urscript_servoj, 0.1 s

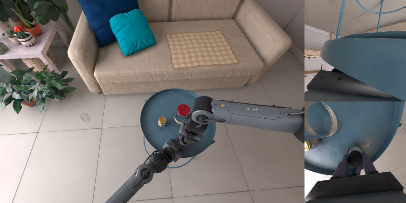R joints 82 40 -108 104 -69 -12 0, 428 -201 582, 0 0 -100, -44 -90 0, 42. L joints 9 3 -54 81 -7 -18 9, 427 -200 531, 50 -76 -42, 84 55 0, 44. Torso joints 181. Base. Head -6 58. Camera 228 -7 1300, 52 -5 -85, -10 -100 0
servoj([1.4279, 0.6912, -1.8877, 1.8196, -1.2008, -0.2051, -0.0055]) # right
rq_move(140) # right
servoj([0.1534, 0.0582, -0.9368, 1.4177, -0.1276, -0.3152, 0.1612]) # left
rq_move(136) # left
set_torso([0.181])
set_base([0.000, 0.000, 0.0000])
set_head([-0.0992, 1.0179])

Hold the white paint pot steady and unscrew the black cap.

servoj([1.4278, 0.6941, -1.8879, 1.8207, -1.2004, -0.2054, -0.0075]) # right
rq_move(167) # right
servoj([0.1539, 0.0589, -0.9366, 1.4186, -0.1271, -0.3161, 0.1608]) # left
rq_move(164) # left
